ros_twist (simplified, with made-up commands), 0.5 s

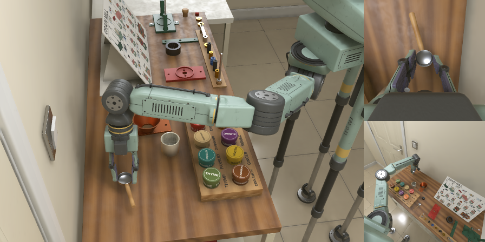R 858 77 917, 8 20 -98, 94 -34 1, 40. Base. Camera 999 794 1817, -29 -66 -70, -92 39 1

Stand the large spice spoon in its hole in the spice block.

twist: {linear: {x: -0.203, y: -0.024, z: 0.048}, angular: {x: 0.00, y: 0.00, z: 0.00}}
gripper: {position: 0.031}
cmd_vel: {linear: {x: 0.000, y: 0.000}, angular: {z: 0.000}}
